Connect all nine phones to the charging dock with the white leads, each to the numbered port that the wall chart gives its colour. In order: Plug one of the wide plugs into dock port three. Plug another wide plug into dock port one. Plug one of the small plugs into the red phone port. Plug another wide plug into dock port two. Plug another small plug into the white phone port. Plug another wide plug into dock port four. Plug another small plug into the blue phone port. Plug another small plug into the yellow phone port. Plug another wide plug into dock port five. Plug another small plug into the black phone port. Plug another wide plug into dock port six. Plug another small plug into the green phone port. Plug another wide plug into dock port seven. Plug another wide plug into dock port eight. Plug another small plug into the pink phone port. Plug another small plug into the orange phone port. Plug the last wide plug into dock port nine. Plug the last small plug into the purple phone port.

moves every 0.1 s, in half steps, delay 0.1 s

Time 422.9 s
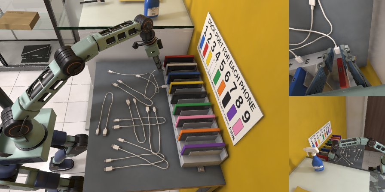C552 R527686446536593504492499600022e431633393

R469478487498468507500
R463490483499456508500
R463498483498448510500
R462500485496444511500
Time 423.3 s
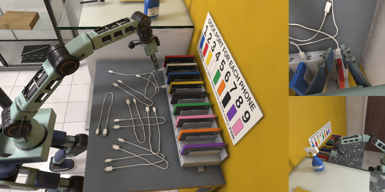C552 R520681444530595510469500595022e428627386

R461502483495444509500
R462502482495446507500
R461502483495444507500
R461502483495444504500
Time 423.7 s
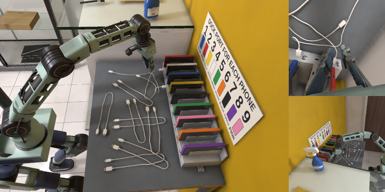C552 R512682440519597517432500574022e427622378

R461502483497444503500
R459500484498444501500
R462504485501446502500
R459502484503444500500
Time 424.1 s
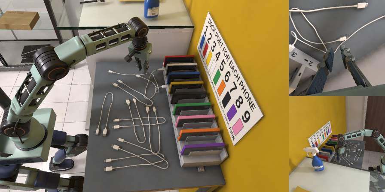C552 R503682436510597520408501538022e425619372

R461502483503444500500e495492463
R461502483506444501500
R462504482508444504500
R461502483511444504500
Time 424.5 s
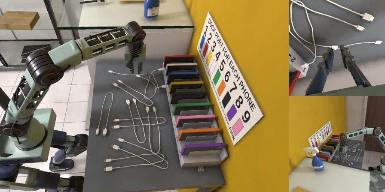C552 R495683433501597525400502497022e423616364

R463506483511446504500
R465506485512446506500
R466510486512446508500
R466510486512446508500
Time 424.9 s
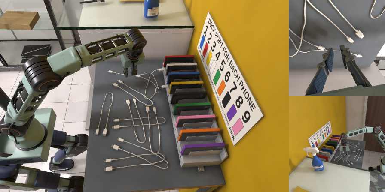C552 R486684429486594530410501456022e424616357

R467510485512448511500
R470510488512454511500
R480508491508466509500
R485504494502478506500
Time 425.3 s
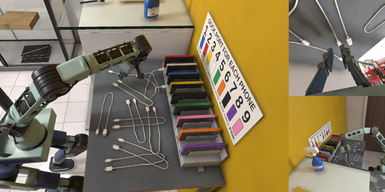C552 R479686426468590530434501425022e430622354

R492504499500488503500
R497502500501496502500
R500500500
hold
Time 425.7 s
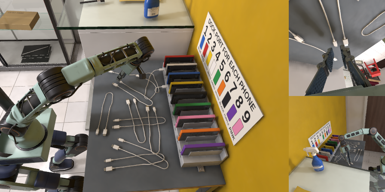C552 R477687425462588527443501418022e433624354

R501502502
R501512502
R500522503
R500528503
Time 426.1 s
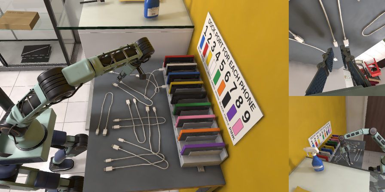C552 R477688426462588528442501418022e433624354

R500528503
R498524501
R500516500
hold
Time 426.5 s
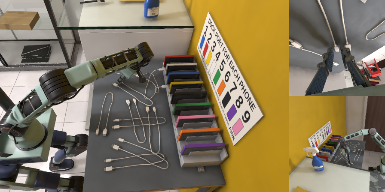C552 R477694426462588528442501418022e434625354

R500502500
hold
hold
R500500500500500500478
hold
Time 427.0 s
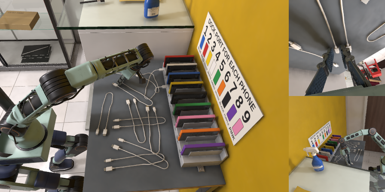C552 R477695426462588528442501418022e434625354

hold
hold
hold
hold
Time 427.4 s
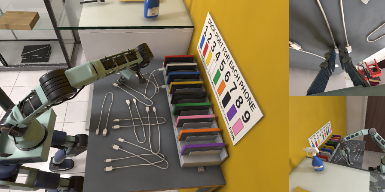C552 R477695426462588528442501418011e434625354

hold
hold
R500492500
R500484500500504500500
R507478502498512501500
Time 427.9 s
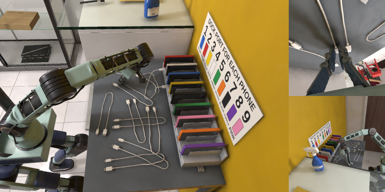C552 R477694426462588528442501419011e434625354

R515474506497524503500
R523478510495536507500
R529482510492548509500
R533486512492552512500
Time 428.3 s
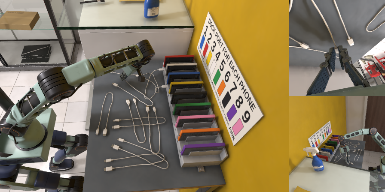C552 R481689428466588533426496433011e433624354

R533486512492554512500
R534488514494554515500
R534488514494552518500
R534490511494550521500
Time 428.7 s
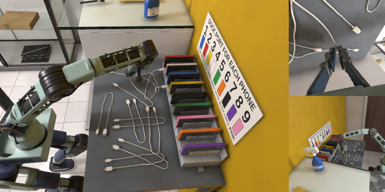C552 R488685430471587541406483469011e433624356

R532490510496550524500
R532488510499550524500
R532490510502548524500
R532492510504548527500
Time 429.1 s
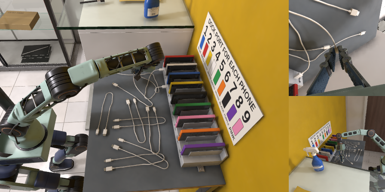C552 R495683433473583549406465506011e436627358

R532490508508548529500
R529492507510546528500
R529492507513546528500
R528492509515546529500
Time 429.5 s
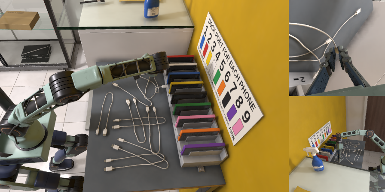C552 R502681435475573563424445534011e438630356

R526492507520544528500
R525492508523542525500
R526494507524544527500
R523496507527542524500
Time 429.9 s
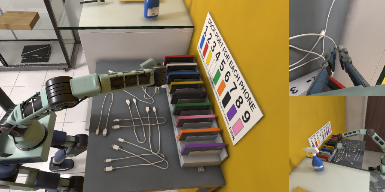C552 R508679437486558580452425545011e437629350

R521496506530540522500
R521494506532540520500
R521496506534540519500
R519498508537540517500
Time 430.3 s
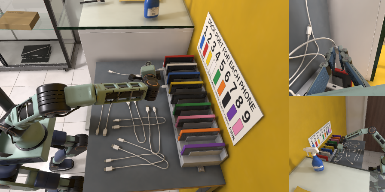C552 R513678438504536593480409536011e434627340

R519500508538538513500e500524433
R521500506539538510500e511544424
R522500505536534507500
R525500506528526506500
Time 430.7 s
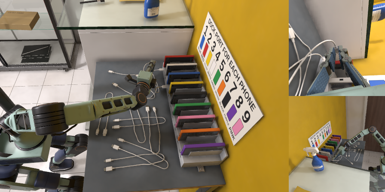C552 R518678440530510595497401512011e434631327

R527500504520518502500
R521500504510508500500
R517500502
hold
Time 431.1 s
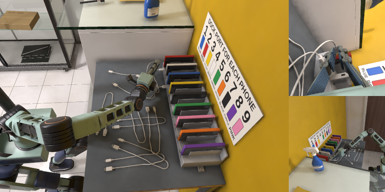C552 R523678440540500592500400500011e438642320

hold
hold
R506500501
R513498500
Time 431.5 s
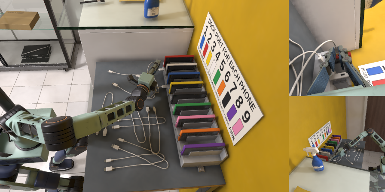C552 R523678441540500592500400500011e439642320

R517500499
R518500501500502500500
R520500502
R521500501
